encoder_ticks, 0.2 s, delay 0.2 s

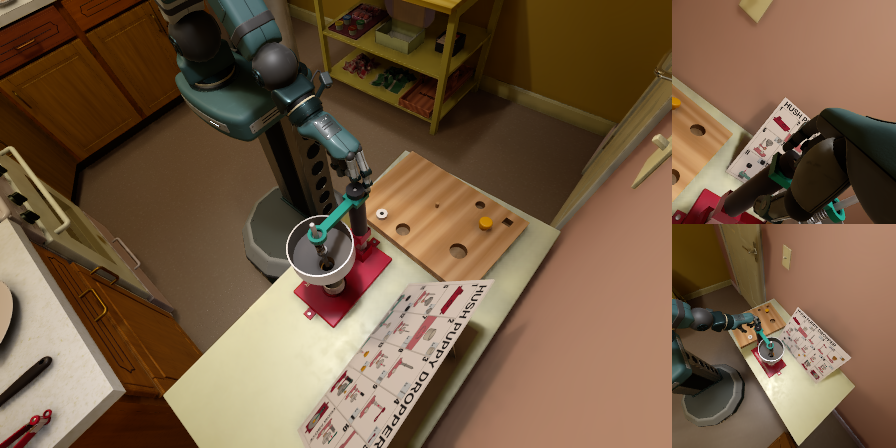R joints -84 13 128 -11 0, 97 521 284, 2 22 -97, 10 97 22, 41, tips 15 10 124, 15 88 125, 6 44 74. Torso joints 668. Base. Camera 379 820 788, -31 -43 -85, -68 73 -11
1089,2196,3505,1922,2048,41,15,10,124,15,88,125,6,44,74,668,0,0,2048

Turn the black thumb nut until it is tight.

1090,2194,3508,1922,2048,23,15,10,124,16,76,125,6,44,74,668,0,0,2048
